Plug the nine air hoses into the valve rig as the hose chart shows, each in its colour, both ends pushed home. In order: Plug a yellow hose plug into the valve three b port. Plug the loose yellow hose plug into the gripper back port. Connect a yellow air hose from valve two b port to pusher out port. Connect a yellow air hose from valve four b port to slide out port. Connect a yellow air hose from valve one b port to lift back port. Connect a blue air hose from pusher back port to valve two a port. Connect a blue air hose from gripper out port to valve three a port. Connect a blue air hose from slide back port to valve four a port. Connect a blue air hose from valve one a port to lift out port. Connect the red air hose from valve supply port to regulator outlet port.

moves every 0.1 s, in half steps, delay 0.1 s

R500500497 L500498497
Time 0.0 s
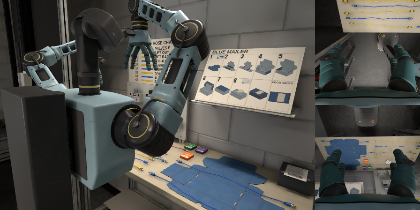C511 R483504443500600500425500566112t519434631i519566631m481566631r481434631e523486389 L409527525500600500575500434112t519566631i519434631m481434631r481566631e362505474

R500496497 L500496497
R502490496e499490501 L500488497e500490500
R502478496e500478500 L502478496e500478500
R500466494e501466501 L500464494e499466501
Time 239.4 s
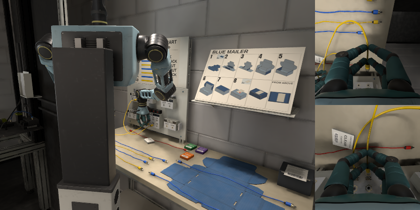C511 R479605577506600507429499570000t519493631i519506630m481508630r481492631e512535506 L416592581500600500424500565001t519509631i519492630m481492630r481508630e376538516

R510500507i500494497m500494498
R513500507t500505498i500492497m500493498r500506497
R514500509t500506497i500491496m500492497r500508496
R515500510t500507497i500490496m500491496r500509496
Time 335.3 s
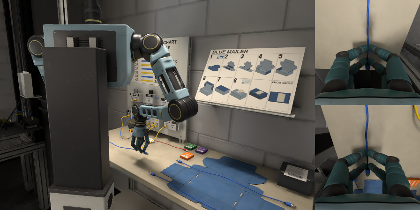C511 R480611493500600501564500577000t519493629i519506629m481508630r481492630e526542433 L402616561500600501436501423000t519508630i519495629m481492630r481508630e385551486

R472394557497448497500t500509496i500485492m500482491r500518491 L511388500499522501500t500490495i500515492m500518491r500482491
R464432578497428497500t500511494i500483490m500480489r500520489 L520396503499538501500t500488494i500517490m500520489r500480489
R461464590497416497500t500512494i500482490m500479488r500522488 L528422509499554501500t500488494i500518490r500479489
R459480594499414499500 L531452512497562500500i500517490
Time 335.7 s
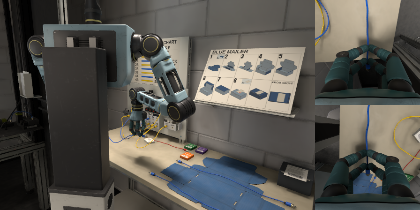C511 R475594503501600500535500593000t519493629i519505629m481508630r481492630e525546444 L404596561500600502425501434000t519507629i519495629m481492630r481508630e385551486

R461486592500414497500r500521488 L532474514497568500500
R464488590500412497500 L534482512497568500500
R467488590501412499500 L532486514500570500500
R469488590501414499500 L534486515500568500500
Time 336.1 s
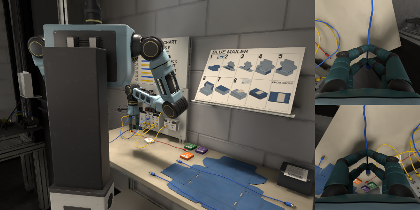C511 R468592520504600500482501598000t519493629i519505629m481508630r481493630e521547465 L410591564500600500405500470000t519507629i519496629m481492630r481507630e383549492

R472488593501414499500 L531488518500568500500
R482492597503416497500 L532488519500568500500
R511504611509432495500 L533488521500570500500
R546518619512454492500 L533486521499568499500m500520489
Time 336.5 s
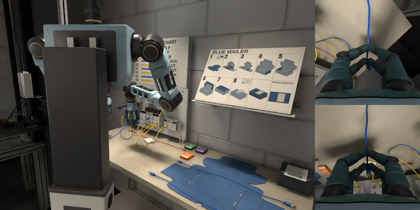C511 R464590538505600502435501576000t519493629i519505629m481508630r481493630e518543483 L416590567499600500401499513000t519507629i519496628m481492630r481507630e382546499

R571522615512476492500 L532486519499566499500t500489495i500515492m500519490r500482490
R579520601510490493500 L531486518500562500500t500491496i500513493m500516492r500484492
R571512581 L528488518500556500500t500490496i500514493m500518491r500483491
R556504559 L522490515501546499500t500489495i500516492m500519490r500482490
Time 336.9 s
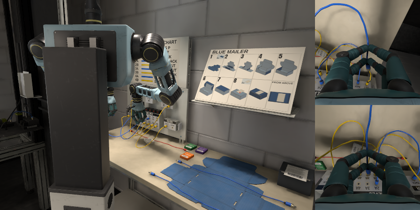C511 R475594558509599508424501565000t519493629i519505629m481507630r481493630e518538492 L422587571499600500414499551000t519507629i519495629m481492630r481507630e382543506

R534500533504502499500 L514494509501528499500t500488494i500517490m500520489r500480489
Lt500490495i500515492m500518491r500483491
Rt500509496i500486492m500483491r500517491 L499498499500504500500t500495498i500508496m500510495r500490495
R500498497t500505498i500493496m500489495r500511495 Lt500497499i500504498m500506497r500494497
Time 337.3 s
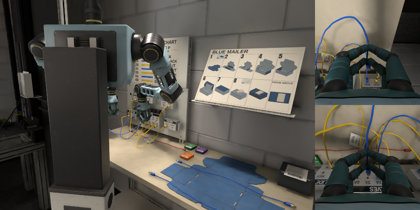C511 R481594564509599510424500565000t519493629i519505629m481507630r481493630e519535495 L425587573500600501424499565000t519507629i519495629m481492630r481507630e383540509

Rt500503499i500495498m500492497r500508496 Lt500498500i500503499m500506498r500494498
Lt500496499i500505498m500508497r500493497
Rr500509496 Lt500495498i500507497m500509496r500491496
Lm500510496
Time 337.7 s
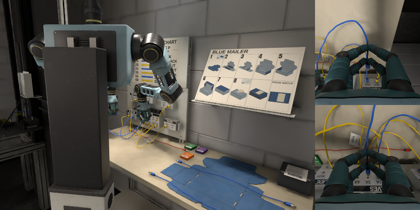C511 R481594564509599510424500565000t519493629i519506629m481508630r481492630e519535495 L425587573499600501424499565000t519507630i519494629m481492630r481508630e383540509

R497498497 Lt500495498
hold
Lr500490496
hold
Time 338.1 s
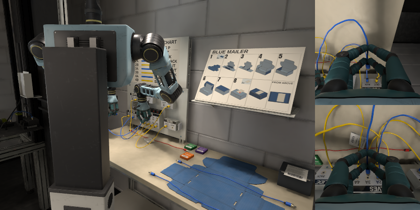C511 R481594564509599510424500565000t519493629i519506629m481508630r481492630e519535495 L425587573500600501424499565000t519507630i519494629m481492630r481508630e383540509

hold
Li500508497
hold
R504498504497502503500
R512496516493506510500
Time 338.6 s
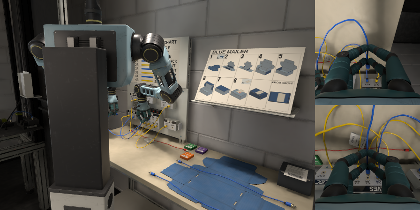C511 R481594564509599510424500565000t519493629i519506629m481508630r481492630e518535495 L425587573500600501424499565000t519507630i519495630m481492631r481507630e383540509

R518496522491506511500
R519498520
R515504516497502503500
R510506510t500505498i500493496m500490495r500511495
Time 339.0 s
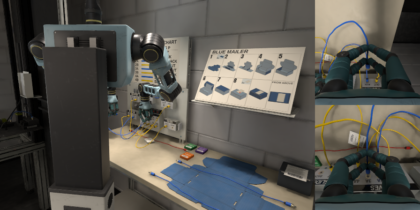C511 R484594568504600505426499568000t519493629i519505629m481508630r481492630e518534497 L425587574500600501424499565000t519507630i519495630m481492631r481507630e383540509

R507504507t500506497i500490495m500488494r500513494
R506502506t500508497i500488494m500485493r500515493
Rt500509496i500486493m500483491r500517491
hold
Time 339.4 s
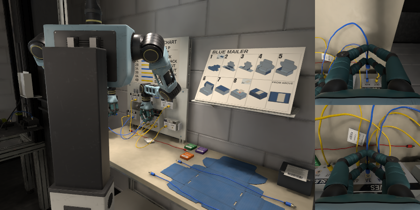C511 R485595570504600505427500568000t519493629i519505629m481507630r481492630e517533498 L424587573500600501424499565000t519507630i519495630m481492631r481507630e383540509

Rt500505498i500492496m500489495r500511495
Rt500502500i500497499m500494498r500506498
hold
Rr500507497
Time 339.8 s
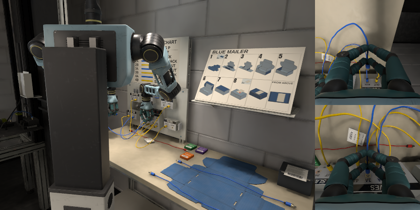C511 R485595570504600505427500568000t519493630i519505629m481508630r481492630e517533498 L424587573500600501424499565000t519507630i519495630m481492631r481507630e383540509

R501498499i500495498r500508497
Rm500493497
Rt500503499
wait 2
R504498502
R508498503
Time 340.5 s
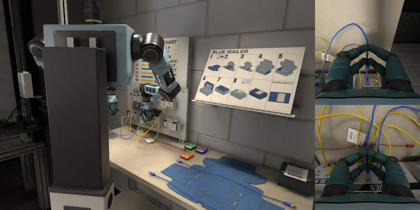C511 R485595570504600505427500568000t519493630i519506630m481508630r481492631e517533498 L424587573500600501424499565000t519507630i519495630m481492631r481507630e383540509

R510498504
R511500506
R513500507
R514500509
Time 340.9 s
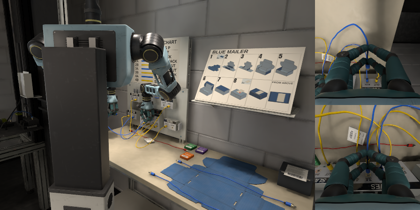C511 R486595570504600505427500568000t519493630i519506630m481508630r481492631e517533499 L424586573500600501424499565000t519507630i519495630m481491631r481507630e383540509

R514500509
R513500507t500504498i500494497m500494497r500506497
R514498509t500505498i500492497m500493497r500507497
Ri500493497
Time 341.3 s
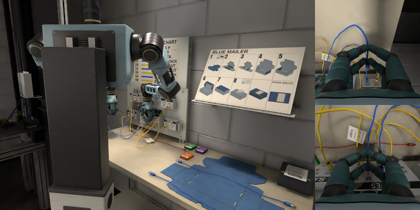C511 R487595571504600505426500568000t519493630i519505629m481506630r481495630e517532499 L424586573500600501424499565000t519507630i519495630m481491631r481507630e383540509

Rt500505497i500492496m500491496r500509496
R513500507t500506497i500490495m500489495r500510495
Rt500507497i500489495m500488495r500511495 Lm500511495
Rt500508497i500488494m500487494r500513494
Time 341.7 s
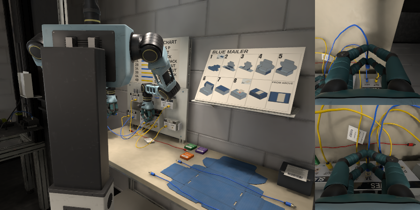C511 R487595571504600505426500567000t519493630i519505629m481506630r481494630e517532499 L424586573500600501424499565000t519507630i519495630m481491631r481507630e383540509

Rt500509496i500487493m500486493r500514493
R511498509i500486493m500485492r500515492
R511496509t500510495i500485492m500484491r500516491
Rt500511494i500484491m500482490r500517490
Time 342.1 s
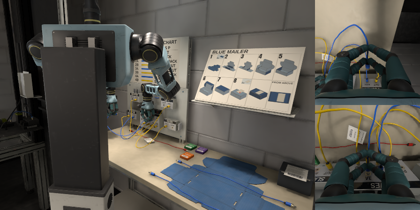C511 R487595571504600505426500567000t519494630i519505629m481506630r481495630e517532500 L424586573500600501424499565000t519507630i519495630m481491631r481507630e383540509

R513496507i500483491m500481490r500518490
R513496507t500512494i500481490m500480489r500519489
R513496507t500513494i500480489m500479488r500520488
R514496509t500513493i500479488m500478487r500522487
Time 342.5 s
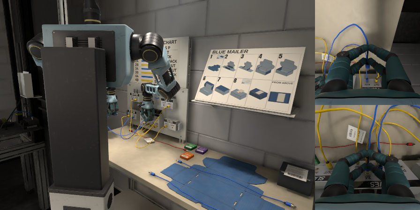C511 R487595572504600505426500568000t519494629i519505629m481506630r481495630e517532500 L424586573500600501424499565000t519507630i519495630m481491631r481507630e383540509

R513498507t500514492i500478486m500477486r500523486
Rt500515492i500477486m500476485r500524485
Ri500477485
R511500506t500515492
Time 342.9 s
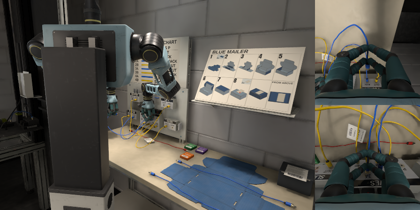C511 R488594572504600505426500568000t519494629i519504629m481505630r481495630e517532500 L424586573500600501424499565000t519507630i519495630m481491631r481507630e383540509

hold
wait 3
R506500500t500514492i500478486m500477486r500523486 L494500462e488524467
R503500494t500507496i500488493m500487492r500513492 L485500420e472544436
Rt500496500i500503499m500502499r500498499 L482502382t500494497i500509496m500512494r500489495
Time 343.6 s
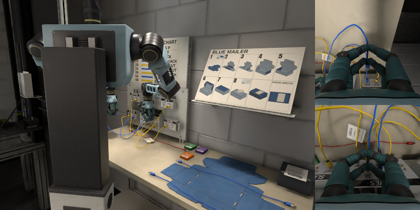C511 R488594572504600505426500568000t519494629i519504629m481505630r481495630e517532500 L424586572500600501424499565000t519507630i519495630m481491631r481507630e382541508

Rt500491501i500511501m500510501r500490501 L484502367t500492497i500511495m500514493r500487494
R502498496t500492502i500511502 L491502368t500491496i500513493m500517492r500484492
Ri500508502m500509502 L496500385497500500500t500489495i500515492m500519490r500482491
Rm500506502 L501500425t500488494i500518490m500521489r500480489
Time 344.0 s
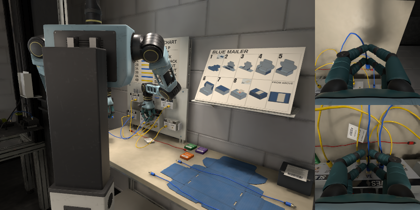C511 R488594572504600505427500568009t519487630i519512630m481511630r481488630e517532499 L421586551500600502424499565000t519506630i519495630m481492631r481507630e375550492

Rt500499500m500502501 Lt500487493i500520489m500523487r500478488
hold
hold
hold
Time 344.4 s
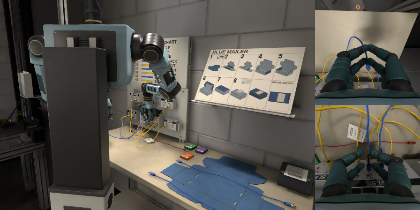C511 R488594572504600505427500568014t519485631i519515631m481516631r481485631e517532499 L421587542500600501424499565000t519506630i519496629m481492631r481506630e372552486

R497496494
R490482487
R479470475
R464470459
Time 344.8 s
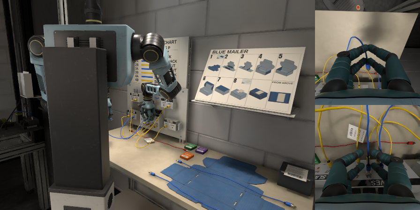C511 R487594571504600505427499568015t519485631i519515631m481516631r481485631e518532499 L421587542500600500424500565000t519506630i519496630m481492631r481506630e372552486

R451480442
R431490419497500500500e502520473 Lt500488494i500518490m500522488r500480489
R412494399e497526467 Li500519489m500523488r500479488
R400494383496500501500 Lt500487493m500523487
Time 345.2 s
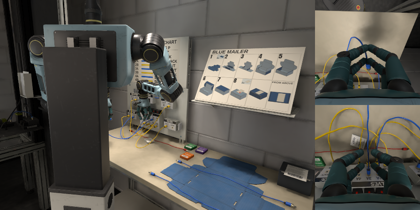C511 R480589562504600506427499568015t519485631i519515631m481516631r481485631e519535495 L421587542500600500424500565000t519506630i519496630m481492631r481506630e372551486

R399486376 Lr500478487
R424460388497500503500
R454440408
R482450443
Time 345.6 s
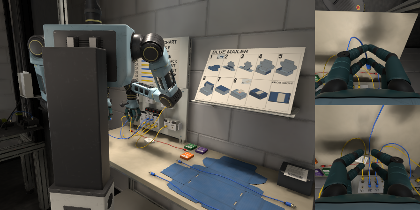C511 R463586542504600505427499568015t519484631i519515631m481516631r481485631e518540488 L421587542500600500424500565000t519506630i519496630m481492631r481506630e372551486

R494474473
hold
hold
hold
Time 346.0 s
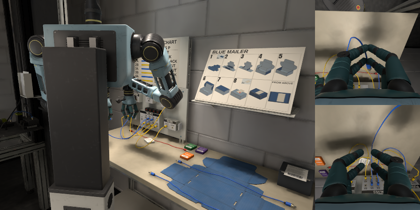C511 R461580535503600504427499568015t519484631i519515631m481516631r481485631e518541487 L421587542500600500424500565000t519506630i519496630m481492631r481506630e373551486

R499498496
hold
hold
hold
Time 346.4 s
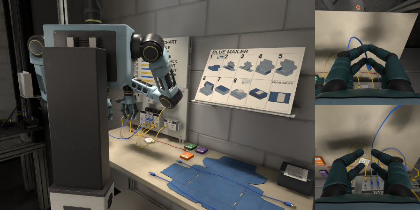C511 R460580535503600504427500568015t519484631i519515631m481516631r481485631e518541487 L421587542500600500424500565000t519506630i519496630m481492631r481506630e372551486

hold
hold
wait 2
B497493495
B491480487
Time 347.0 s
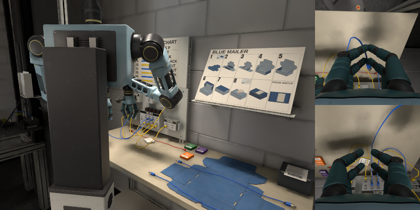C511 R461580535503600504427500568015t519484631i519515631m481516631r481485631e518541487 L421587542500600500424500565000t519506630i519496630m481492631r481506630e372551486

B483466478
L514496489 B478457471
B476452467
B477453468
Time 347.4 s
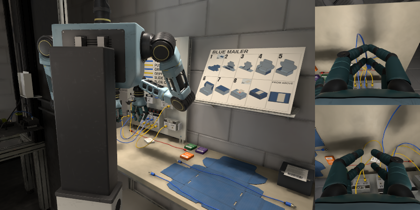C511 R481580523503600504432500573015t519484631i519515631m481516631r481485631e533541474 L442587533500600500429500570000t519506630i519496630m481492631r481506630e387551481

B480460473
B486472481
B494487490
B501498489
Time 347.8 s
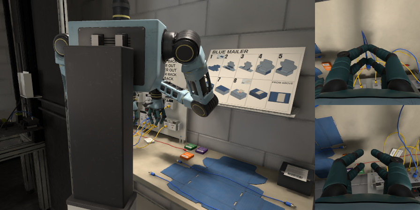C511 R502580509503600504437499578015t519484631i519515631m481516631r481485631e550541456 L464586522499600501434499575000t519506630i519496630m481492631r481506630e406551475

B506503476
B510504460
B511504453
B510503457
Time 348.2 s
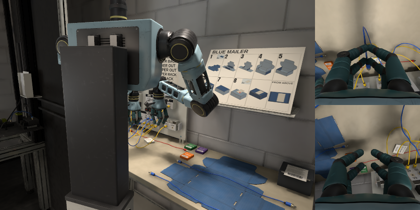C511 R507580510504600503444500583015t519484631i519515631m481516631r481485631e552541451 L470587526500600500440500580000t519506630i519496630m481492631r481506630e410551480

B507501472
hold
hold
hold
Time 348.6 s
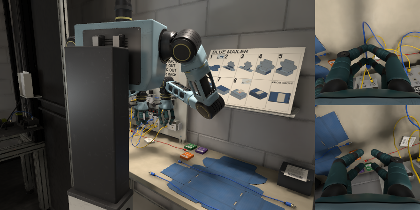C511 R514580509504600503450499586015t519484631i519515631m481516631r481485631e555541446 L478587527500600500446500584000t519506630i519496630m481492631r481506630e415551487

hold
hold
hold
hold
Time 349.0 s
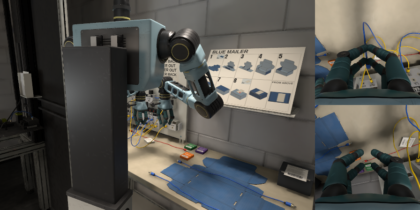C511 R513580509504600503450500586015t519484631i519515631m481516631r481485631e554541446 L477587527500600500446500584000t519506630i519496630m481492631r481506630e415551487

hold
hold
hold
hold
